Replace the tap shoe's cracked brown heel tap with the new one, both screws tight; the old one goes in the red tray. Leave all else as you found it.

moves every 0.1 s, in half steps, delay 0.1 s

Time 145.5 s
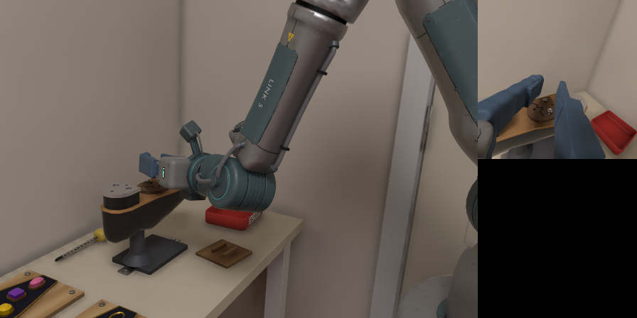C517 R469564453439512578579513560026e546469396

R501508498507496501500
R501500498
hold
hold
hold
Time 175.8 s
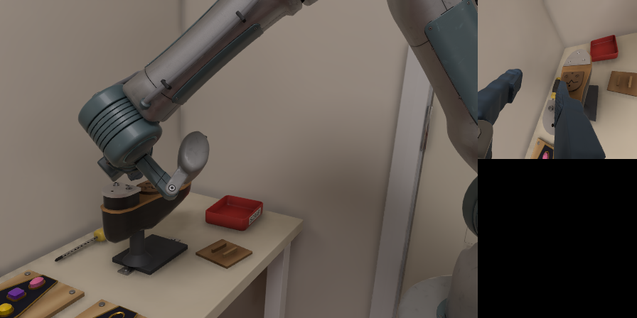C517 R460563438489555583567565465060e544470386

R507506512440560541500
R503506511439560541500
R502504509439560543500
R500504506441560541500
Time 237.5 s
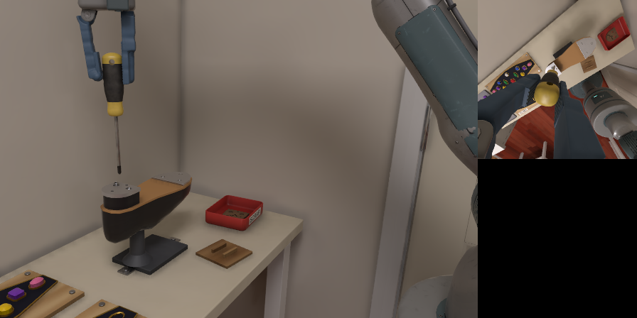C517 R457524434503600497596498528031e544473407

R502498501497402505500
R504502501498432503500
R503504500499460504500
R503502500500480503500
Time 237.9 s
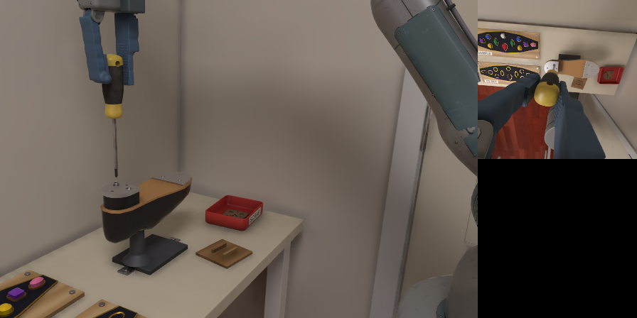C517 R456525435503600496563501578031e544473407

R503500500499492501500
R503498500
R503498500500498500500
hold
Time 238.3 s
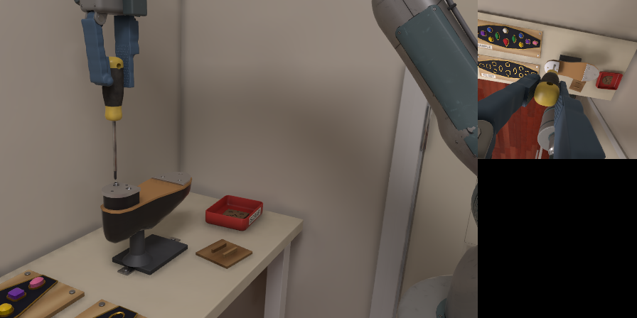C517 R456525435502600496558502582031e545472407

hold
hold
R503500500
R503502500
R503504500
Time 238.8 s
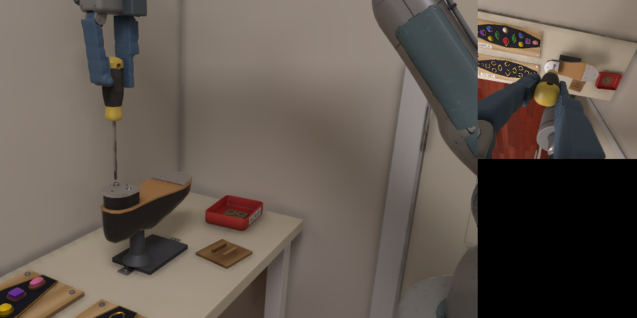C517 R456526434503600496557502582031e545472407

R504504499
R504506499
R506506498500508500500
R508504494500548500500
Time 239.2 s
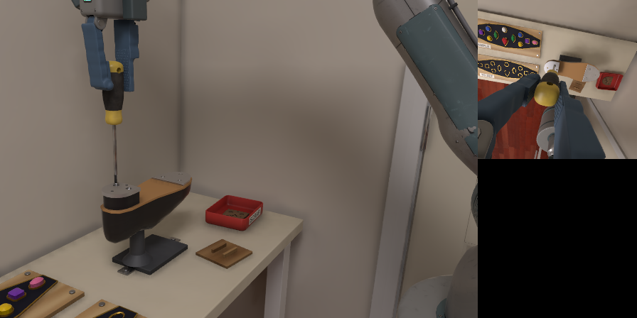C517 R457527434503600496557501582031e545472407

R508504488500594500500
R506504484499616499500
R503504483498620499500
R497504482498620499500
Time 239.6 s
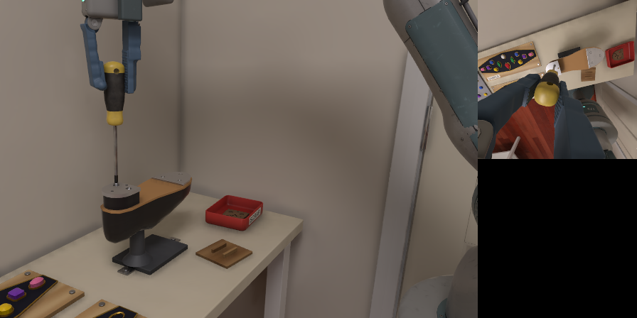C517 R458527432500600496592502539031e548470405

R493504483498622500500
R490504487498622498500
R488504490498620501500
R486504493498620501500
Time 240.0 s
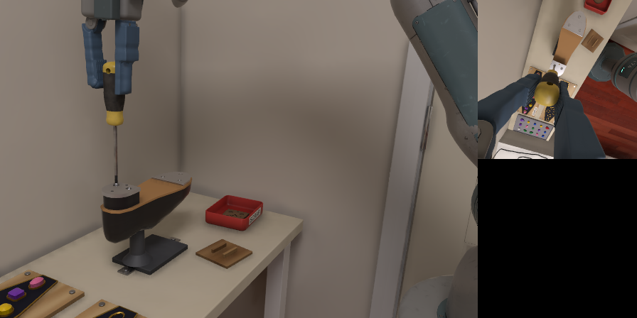C517 R456527429497600497588501453031e549469403

R484504496499620501500
R483504501497620501500
R485504505497622501500
R487504508498622502500
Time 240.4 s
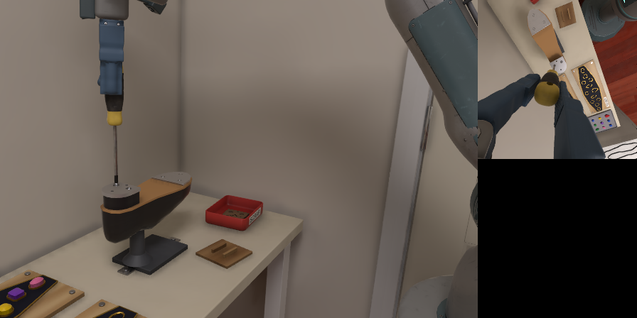C517 R453527428496600500519501402031e547470403

R489502511500620502500
R491502513501620502500
R494502517499620503500
R498502518499620501500
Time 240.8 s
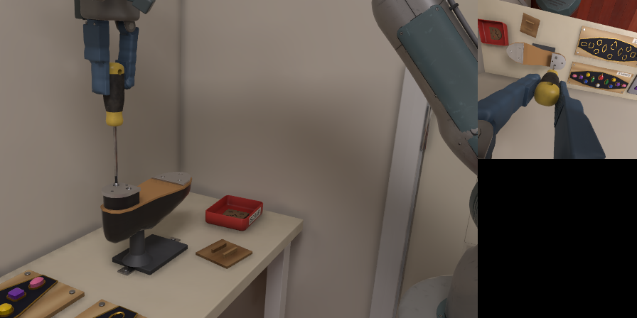C517 R450528430498600503436501423031e543473403

R502502518499620502500
R506502518502622501500
R509502516502622500500
R513502515500620500500
